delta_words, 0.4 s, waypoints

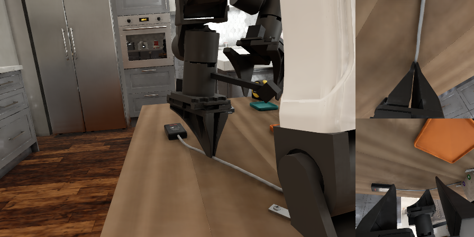R 177 119 579, -35 88 -31, 67 0 -74, 75. L 44 180 423, -12 99 -2, -81 -11 -58, 4. Camera 207, -2 27 96, 100 7 0

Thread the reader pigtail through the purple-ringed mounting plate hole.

R right 0 L right 1 up 9 near 3 tipaway 1 close 4
